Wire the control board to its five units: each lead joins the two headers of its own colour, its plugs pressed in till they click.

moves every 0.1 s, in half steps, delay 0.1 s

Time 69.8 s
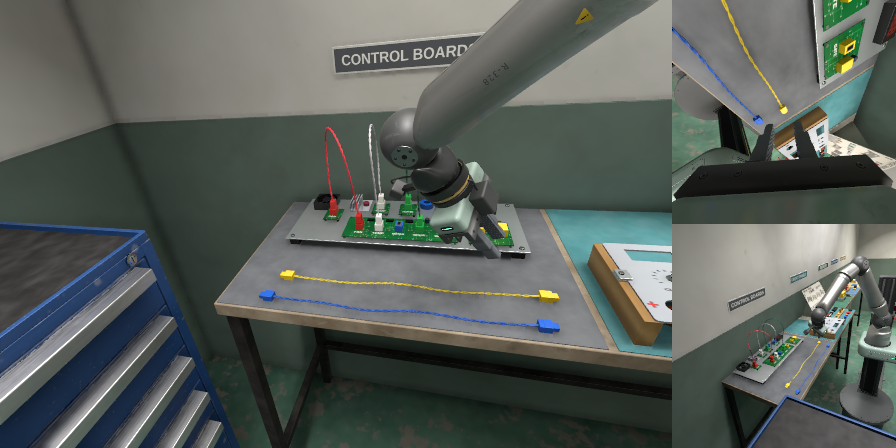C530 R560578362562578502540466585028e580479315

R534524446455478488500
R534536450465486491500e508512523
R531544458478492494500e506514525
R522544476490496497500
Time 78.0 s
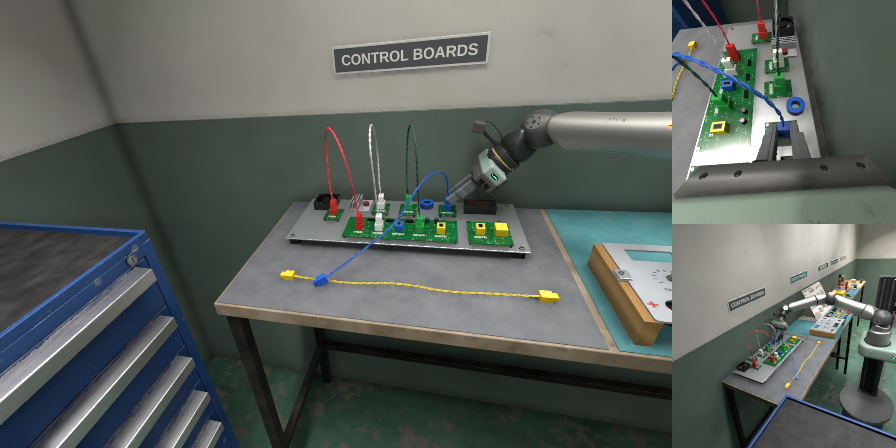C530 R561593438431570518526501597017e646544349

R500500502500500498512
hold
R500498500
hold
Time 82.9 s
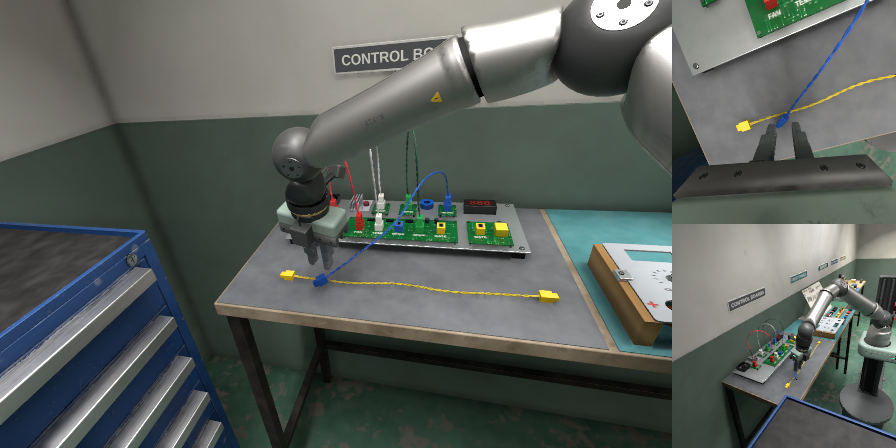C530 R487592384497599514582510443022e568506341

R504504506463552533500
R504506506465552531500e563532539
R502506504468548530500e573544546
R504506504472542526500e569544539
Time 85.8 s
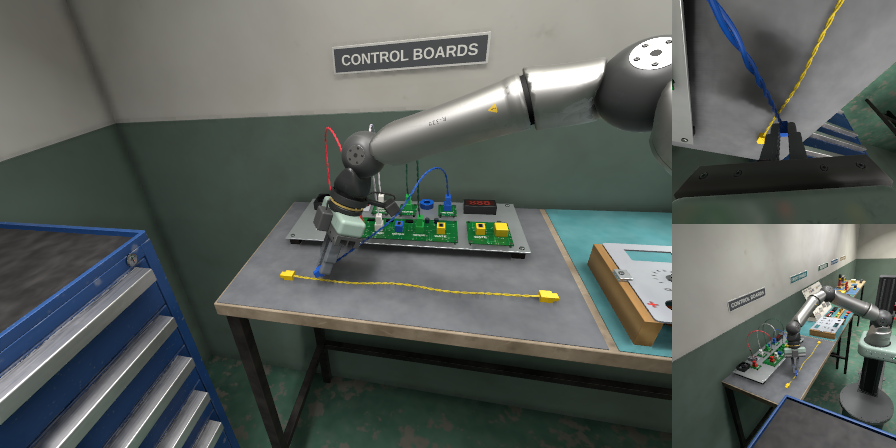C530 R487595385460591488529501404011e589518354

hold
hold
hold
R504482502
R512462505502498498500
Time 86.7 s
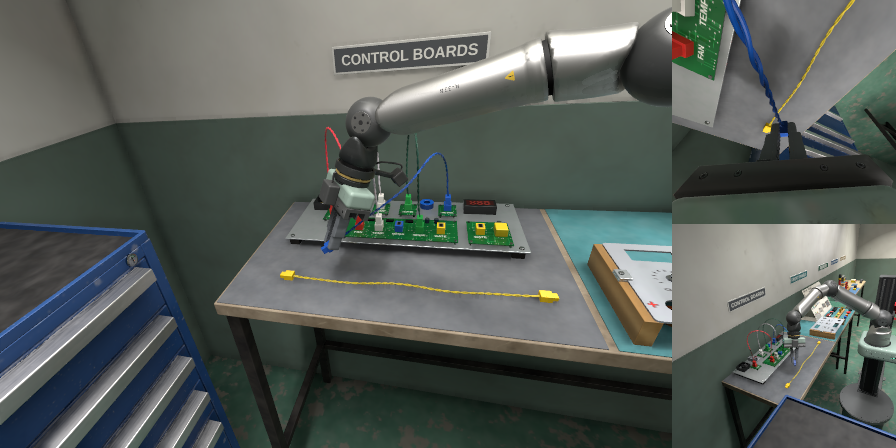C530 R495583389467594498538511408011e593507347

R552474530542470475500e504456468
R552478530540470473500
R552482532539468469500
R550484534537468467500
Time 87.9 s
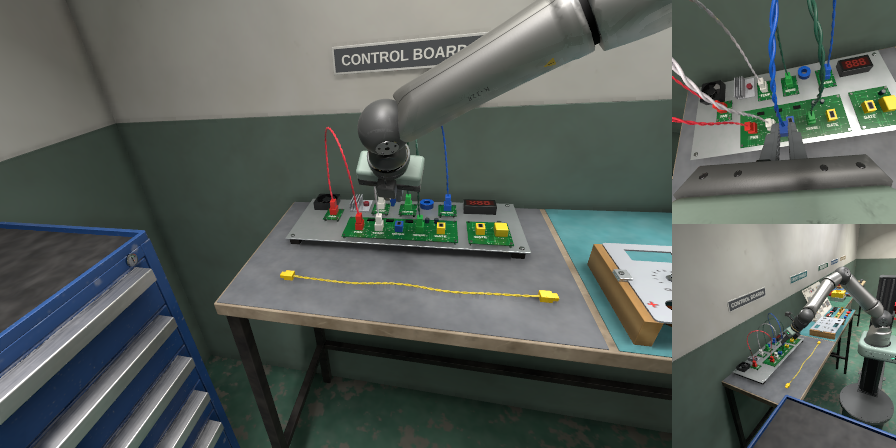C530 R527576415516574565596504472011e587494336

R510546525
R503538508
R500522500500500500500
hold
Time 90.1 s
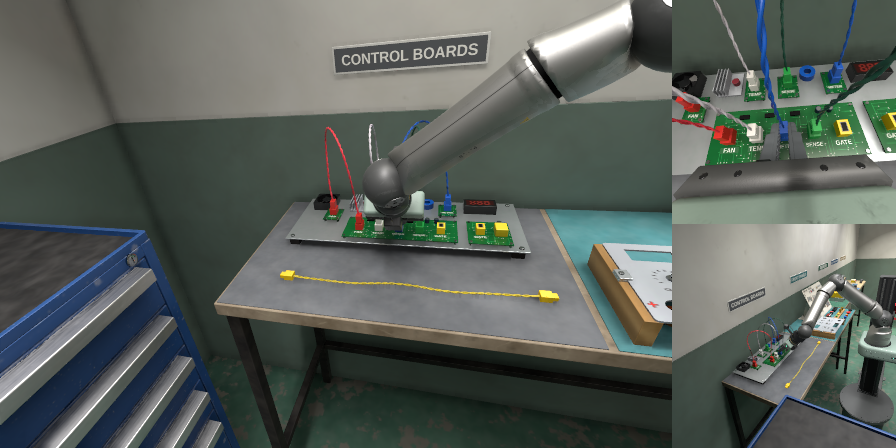C530 R529592419519569570597500475011e583502342

R502502500
R502498500496500502512
hold
hold
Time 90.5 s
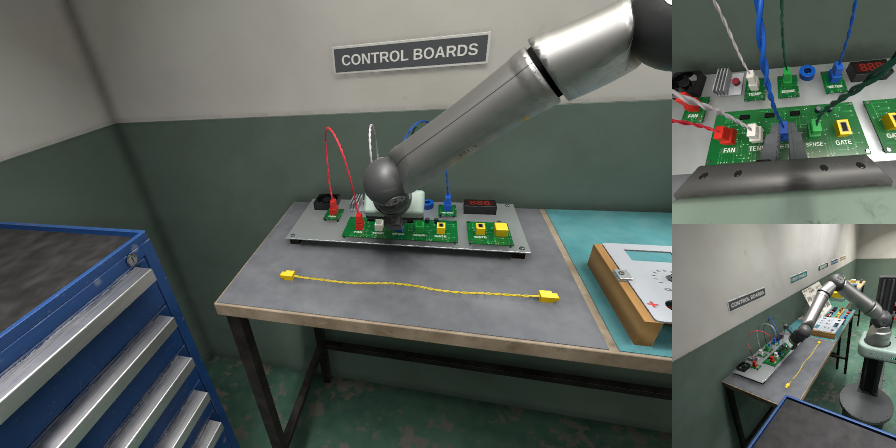C530 R529592419518570569597500475022e584501341

hold
R498498498
R497484488
R496470474500500498500
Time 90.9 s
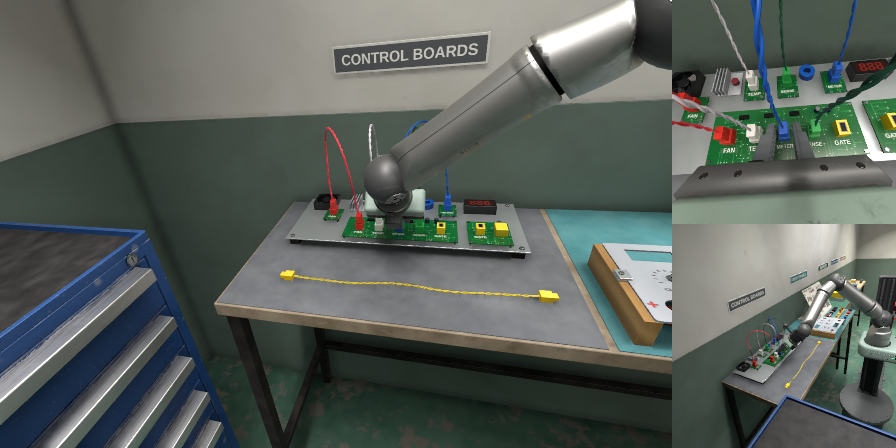C530 R529592419518571568597500475023e584500341

R503458456496498494500
R514454443491494487500
R533462442482488477500
R542476447470482468505e526474476
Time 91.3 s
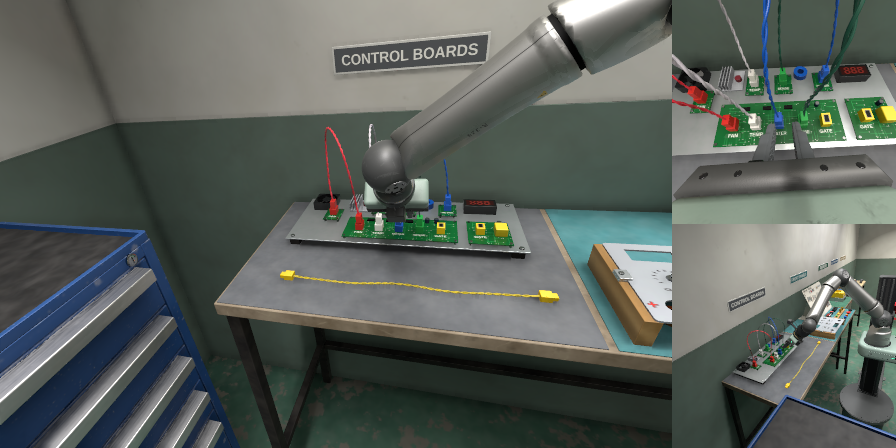C530 R530583410520572567597494477023e585493334

R544486453465476463500e525486488
R541490457463474461500e519492493
R539494461463474463500e514498499
R539496463461474465500
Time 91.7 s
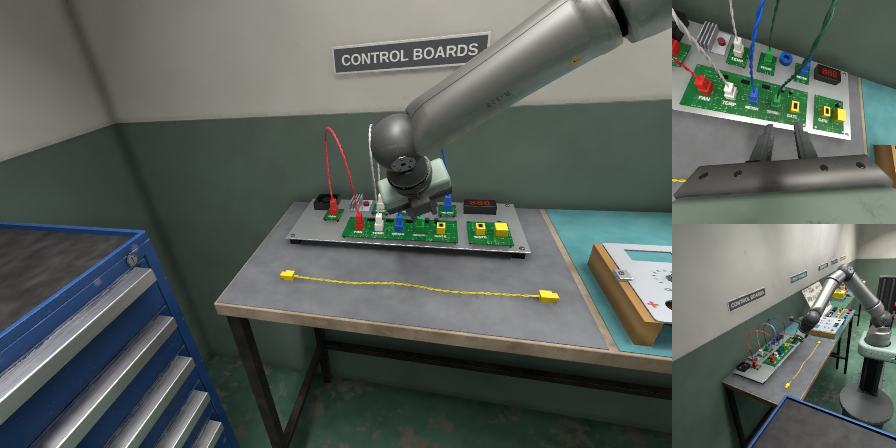C530 R540579398532580550592462503028e591488330

R541498463458474467500
R541500461458474469500
R541502463458474471500
R541504463456472473500
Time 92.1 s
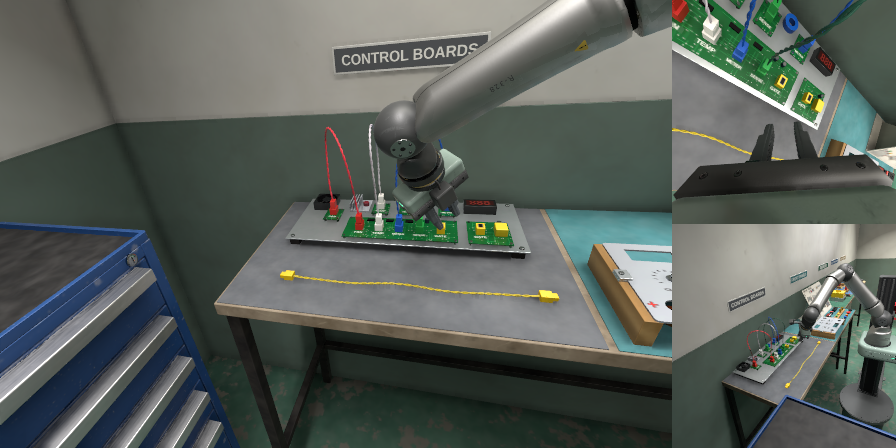C530 R549579389544584532577446535028e594489331

R541506463456472475500e517514515
R541506463454474476500
R541510465453474480500
R541512465451474482500
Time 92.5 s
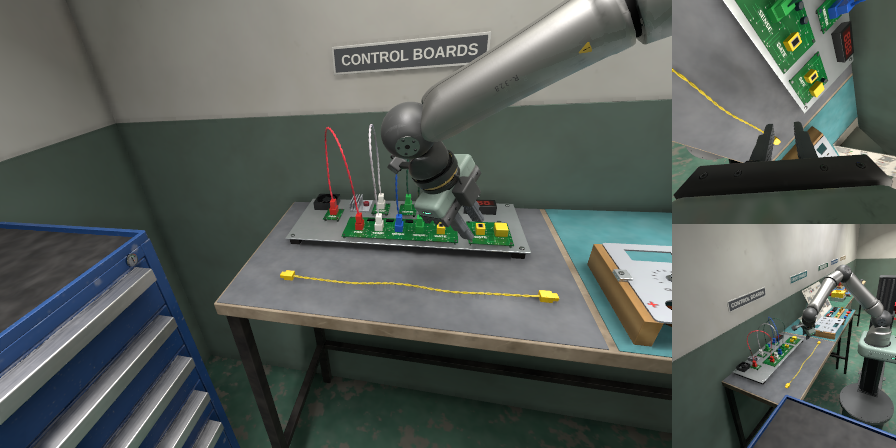C530 R558580381555583513556452568028e597492334

R541514465451474482500
R541516467451474484500
R545520463451476486500e520526526
R549528462453478488500e524530528
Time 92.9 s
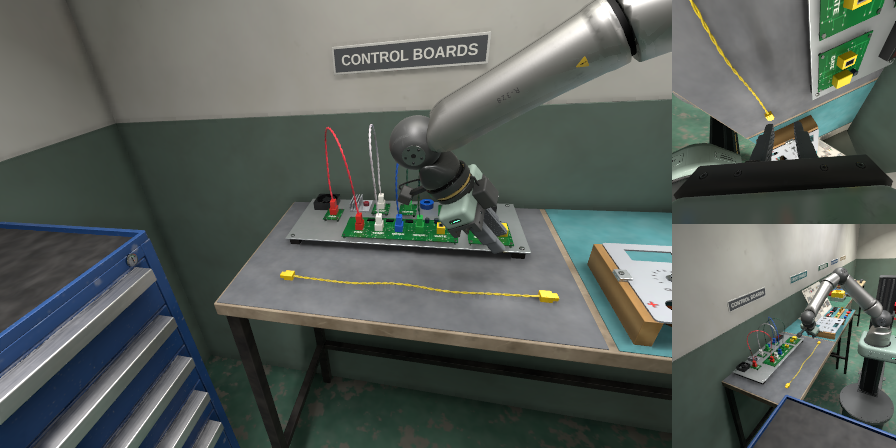C530 R566583374563578497537474589028e599495337

R547540464462484493500
R543548467476490496500
R530546480488494497500
R515536493
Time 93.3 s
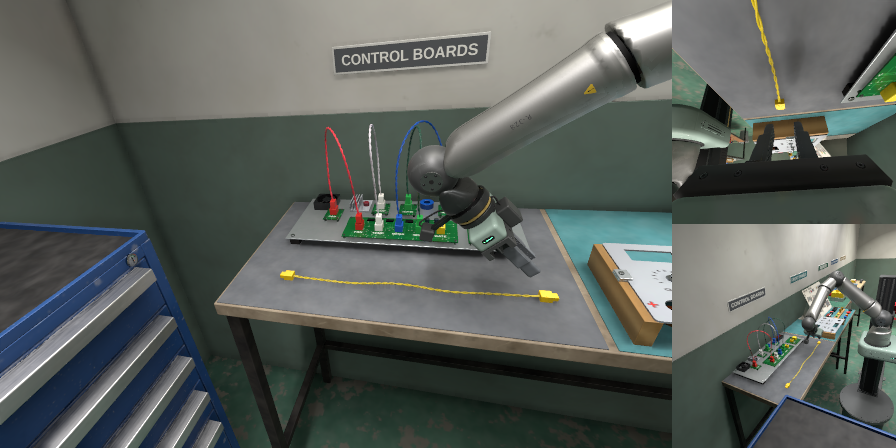C530 R576591366569571484524499597028e605501342

R504520498
hold
hold
hold
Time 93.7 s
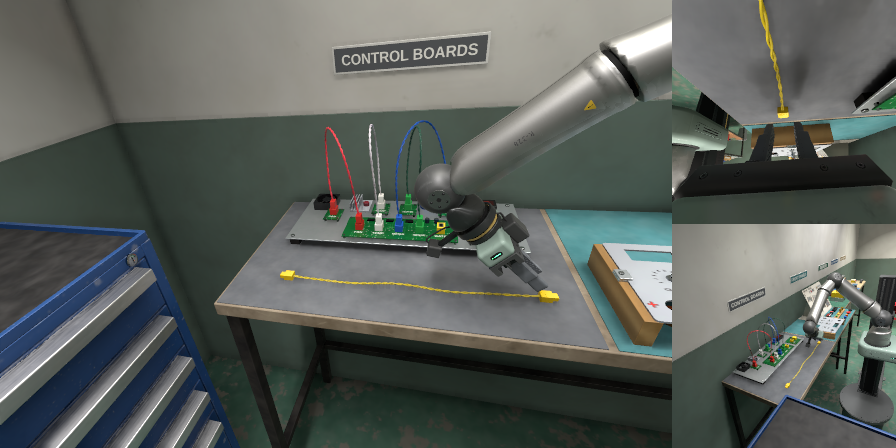C530 R578596365569570483523500597028e605503344

R506510498500502500500
R510520497
R512526497500502502500
R512526497e513516509
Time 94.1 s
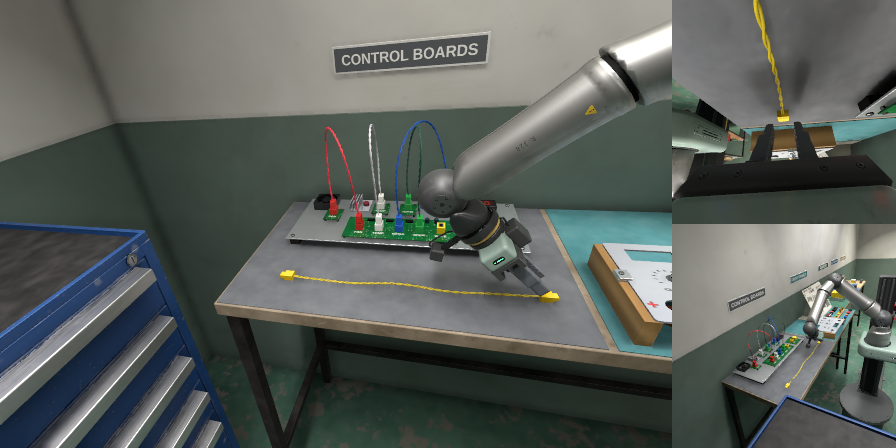C530 R580600364569571482525500597028e606504344

R512522497
R508518497
R504512498
R502506500
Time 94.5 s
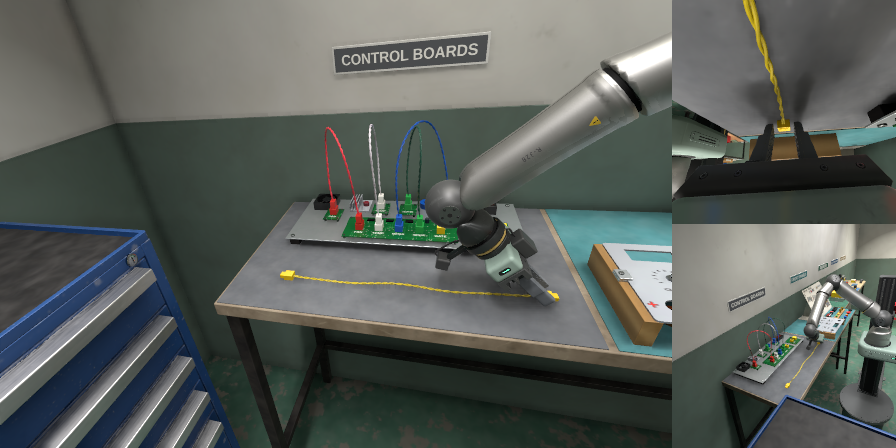C530 R582604364568571482525500597028e608506346

hold
R500500500500500500472
hold
hold
hold
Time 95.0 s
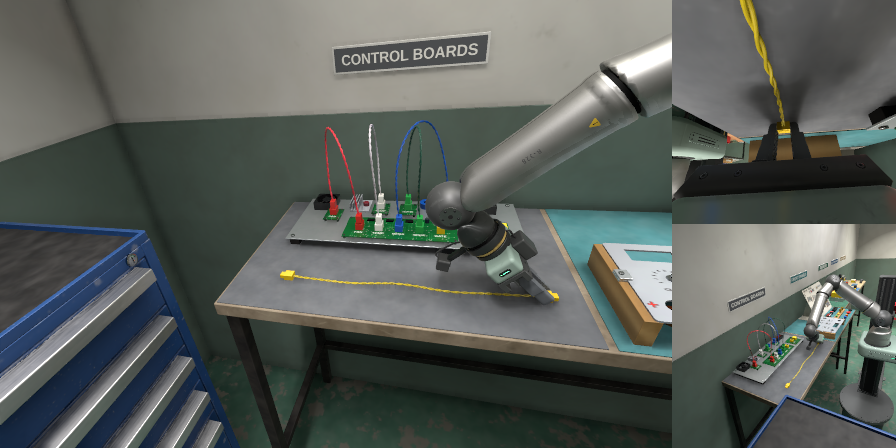C530 R582604364568571482525500597017e608506346

R500498500
R498486500
R496472502
R496460502
R496458502
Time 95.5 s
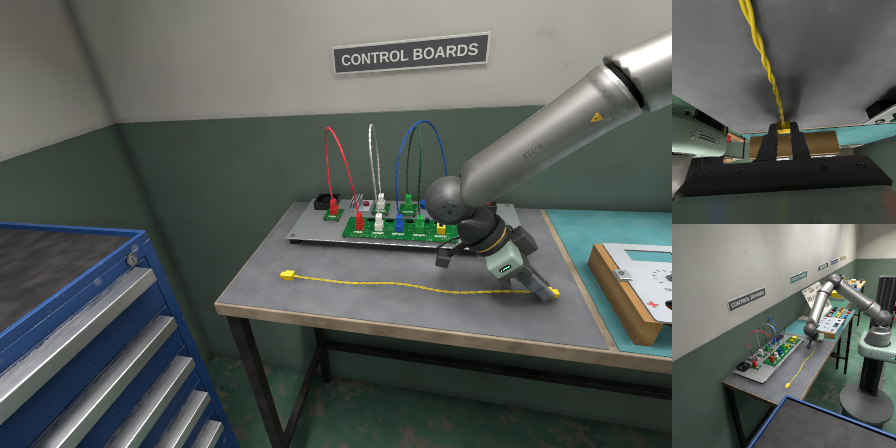C530 R582601364568571482525500597017e608505345

R496474500
R498492500
hold
R500500500
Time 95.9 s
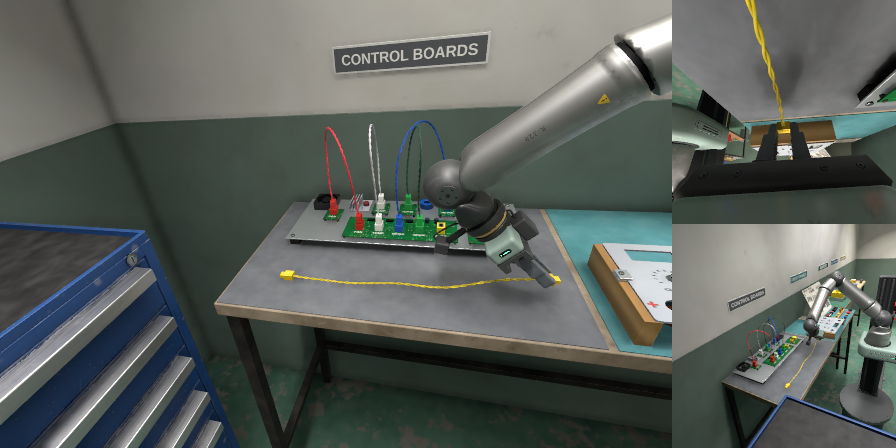C530 R581595364568571482525500597017e607501342

R500496502
R498480504e504496496
R493464511502500504500
R484454531505500516500
R474452548508500531500
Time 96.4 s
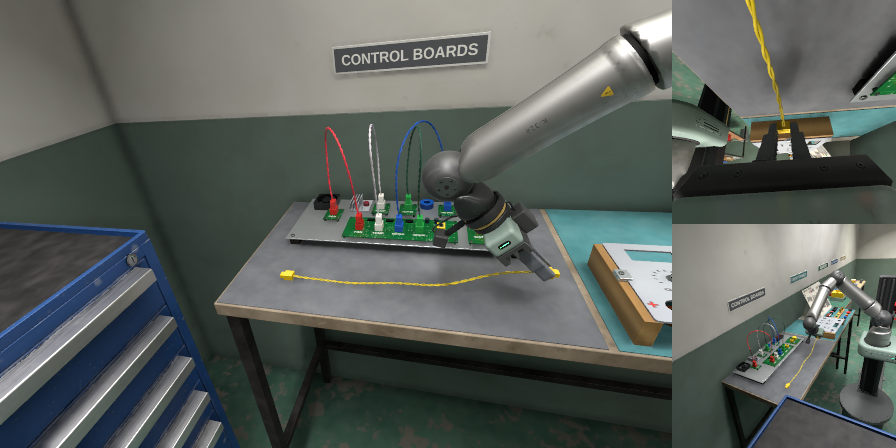C530 R580591365567572483525500597017e608499340

R470460554511500543500
R468468554512502553500e558488472
R466476554514502557500e568498477
R466480554514500557500e570506479
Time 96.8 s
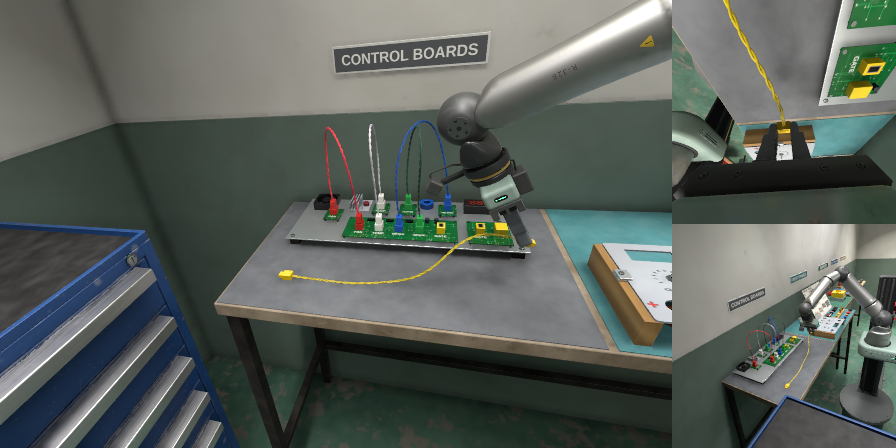C530 R573581378536593490526501597017e621495332

R464482553514500557500
R464486555514500557500
R464490553515500559500
R464492553515502559500
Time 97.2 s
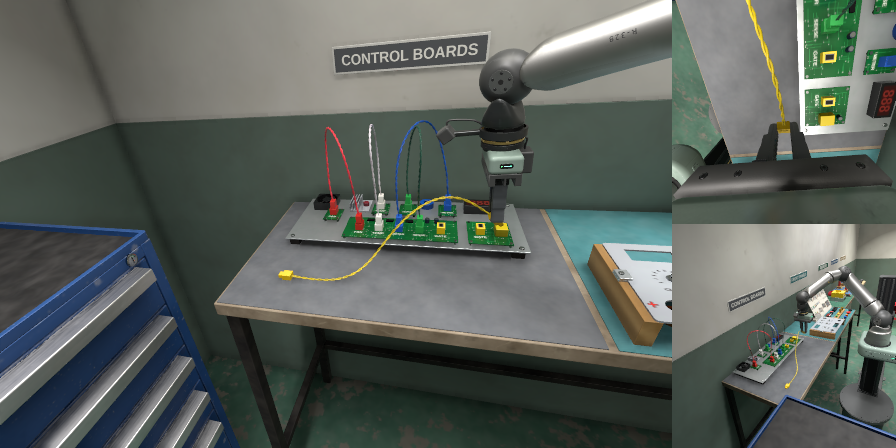C530 R566577389499600499525501597017e632498330

R466494554515502559500
R464498555516500557500
R463504557516500557500
R463514559514500553500
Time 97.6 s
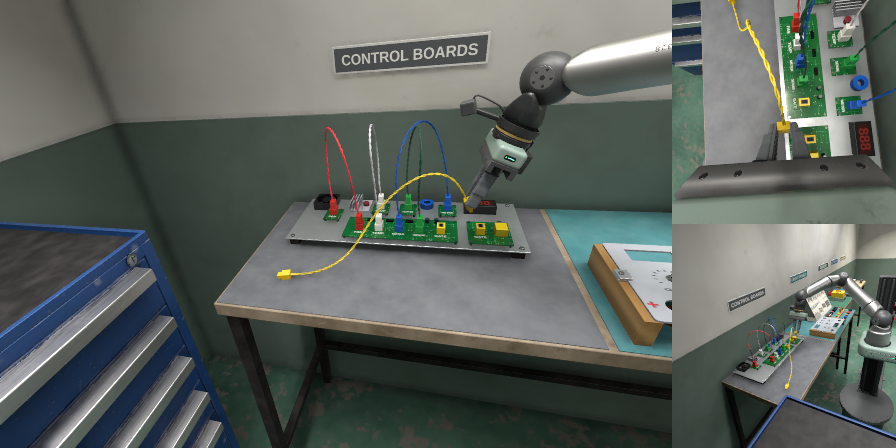C530 R558575401456589511525500597017e648511332

R470530554509500539500
R477544542504500522500
R486546523503500510500
R496538506
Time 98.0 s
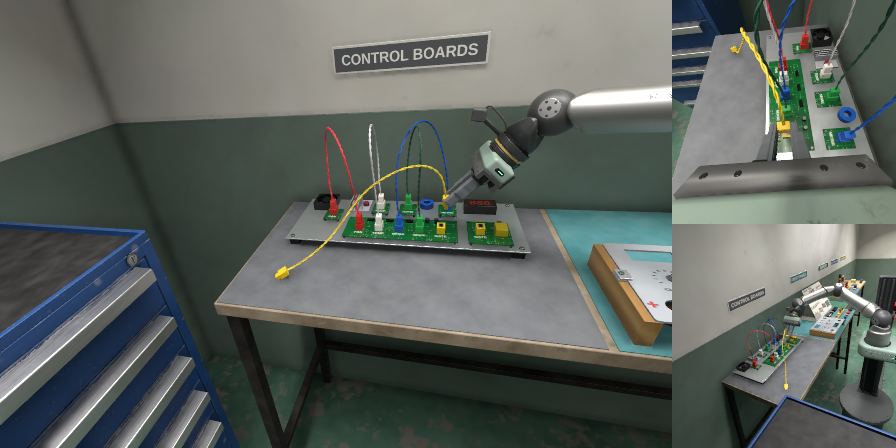C530 R552581413432571517525501597017e655532338

R498522498
hold
hold
hold
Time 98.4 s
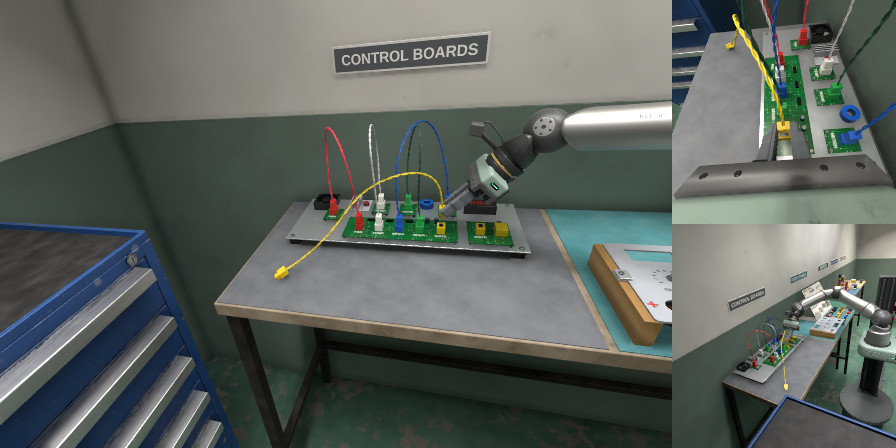C530 R551587414431570518525500597017e655535339

hold
R500510500
R498518498498500502500
R498518498
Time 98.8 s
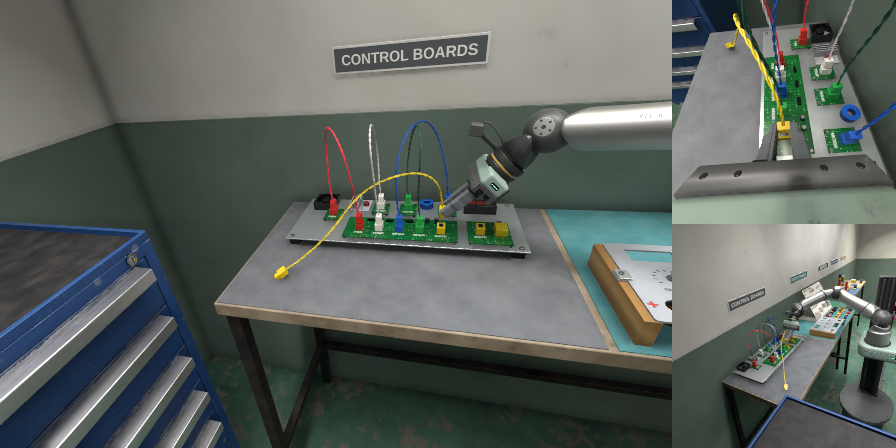C530 R551588413431570518525500597017e655536340

R500512500
R500512500
R500514500
R500518500
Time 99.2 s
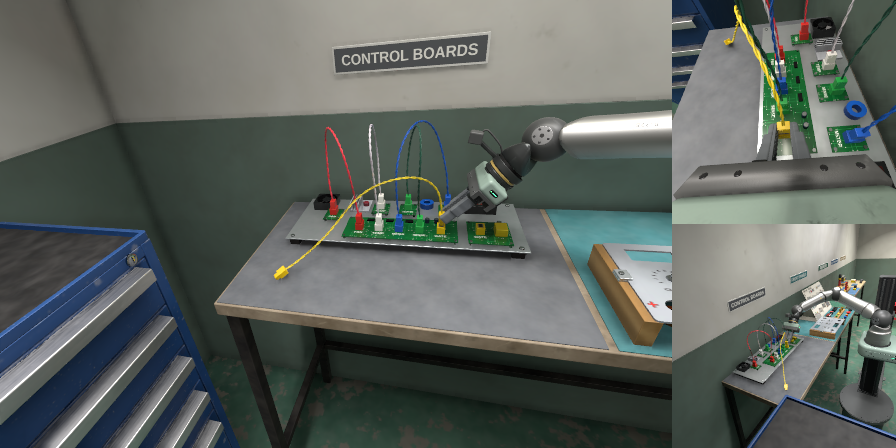C530 R551591413431570517525501597017e655538340

R498524500
R496530502
R494534502
hold
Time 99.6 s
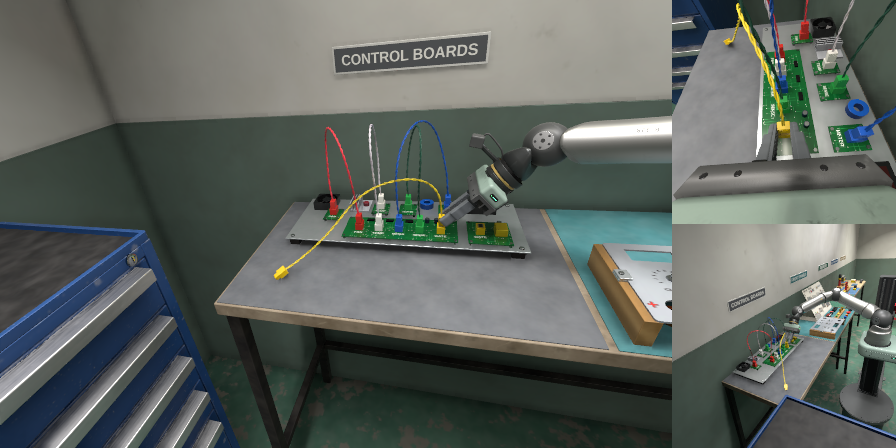C530 R551593413430569518525501597017e656540340

hold
R498516502
R500508500
R500504500
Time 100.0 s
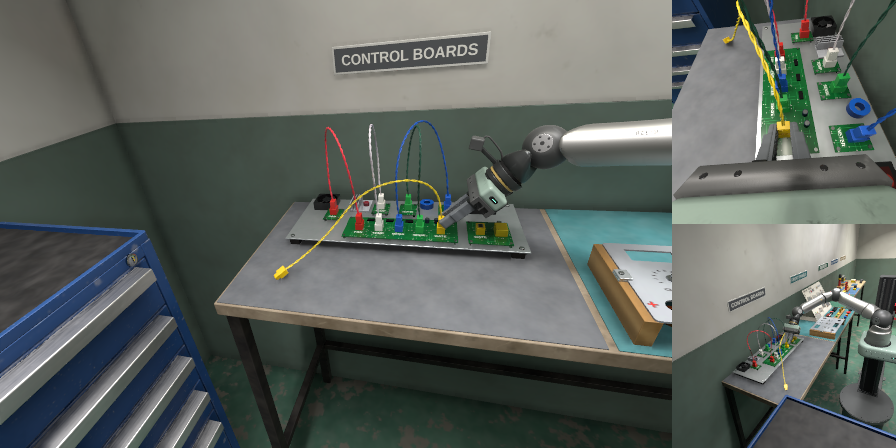C530 R551593413430569518525501597017e656540340

R500500500498500498513
hold
hold
hold
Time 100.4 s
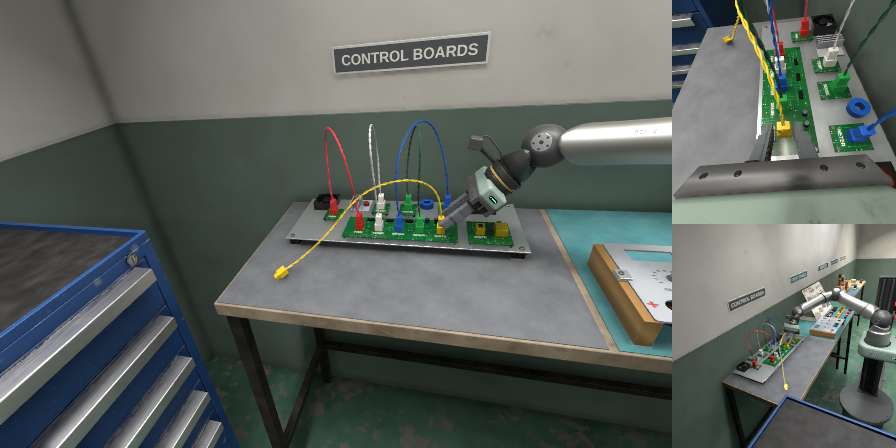C530 R551593413430570517525501597030e656539340

R504496500
R512484497
R523470492
R524454480498502500500
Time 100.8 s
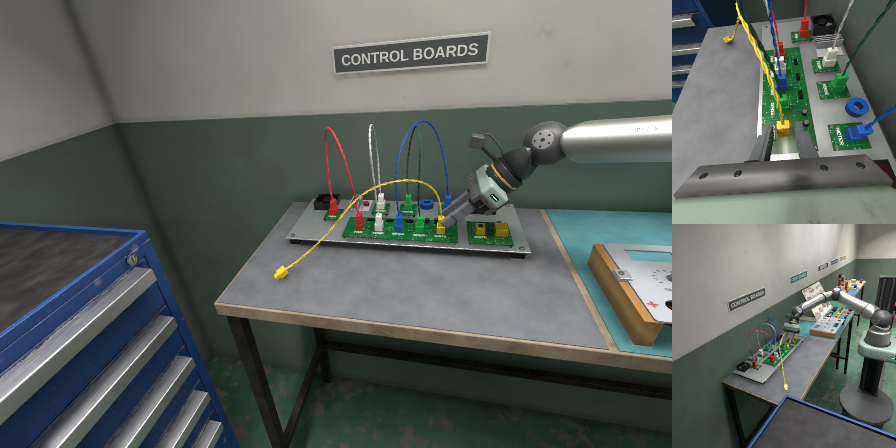C530 R553590413431570517525501597030e657537338

R516442469492506499500
R491442455482516499500
R464448449472524498500
R447460456466530497500
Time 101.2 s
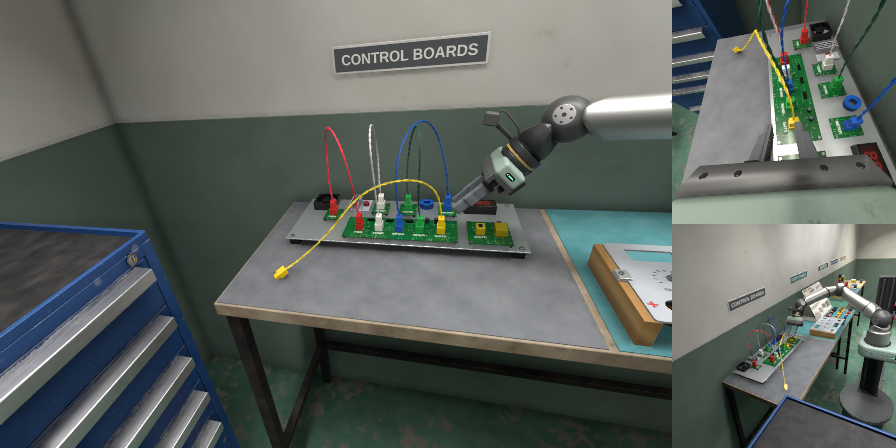C530 R553578405433572517534510594030e657524332

R441474465462534497500
R440482473460538497500e441444509
R439486481460540497500e441458515
R441490485460540495500e440470519
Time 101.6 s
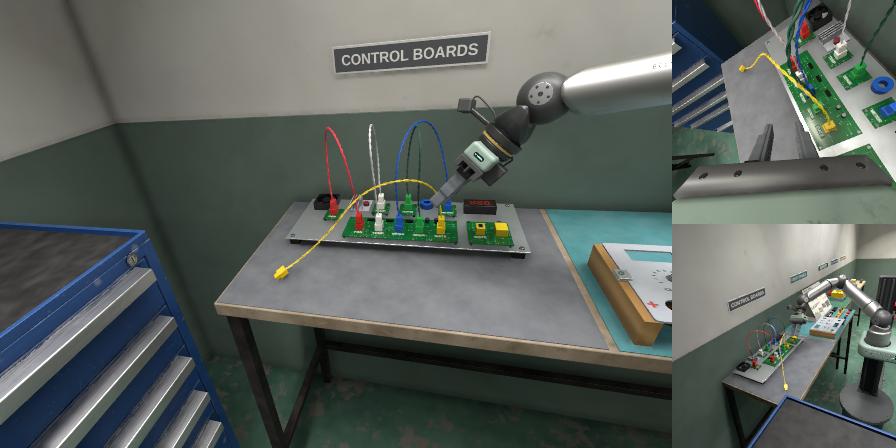C530 R540572398438578512558534574030e644510334

R439492485460542495500e436476519
R439494487462542493500e436482521
R437496489464542493500e436486523
R436498493466544493500e434492523
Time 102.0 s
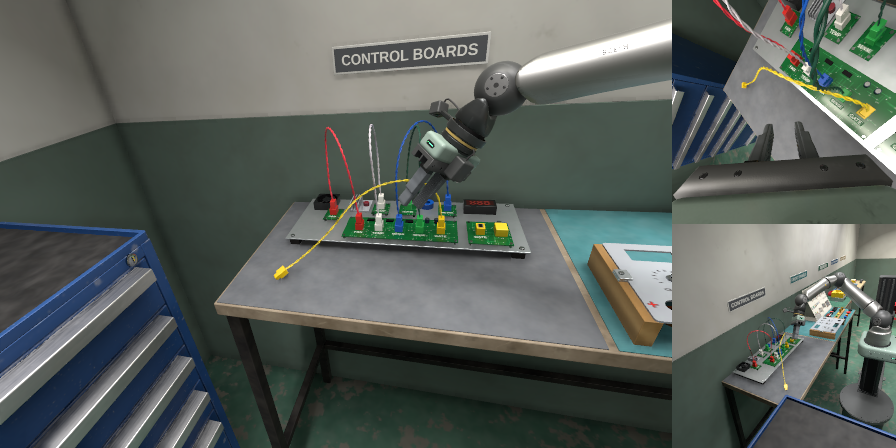C530 R528571395444582507576548544030e633507338

R438498493467544491500e432496523
R436500493465544491500e428494521
R436504495467544491500e430504523
R438506495469546492500e430508521
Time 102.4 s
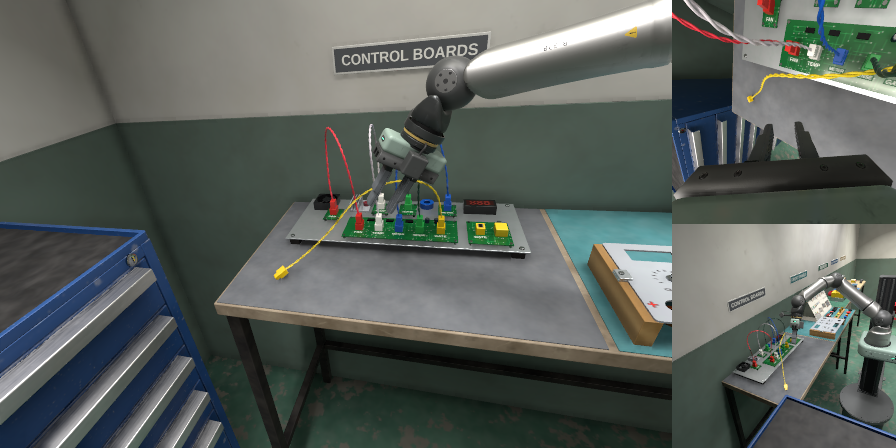C530 R512571393452587502587549497030e614506345

R438508497469546492500e427506516
R436508497469546490500e426518520
R438512499469546488500e424524518
R440516501471546488500e423522512
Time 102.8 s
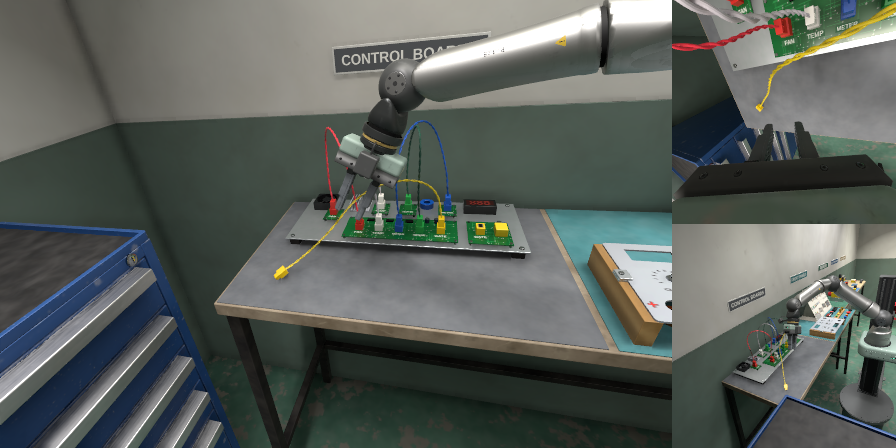C530 R498573393458591495582536456030e597510349

R438516501473546488500e425532516
R440522503473548488500e423538514
R438528503473548486500e415536505
R431534505477544486500e406542501
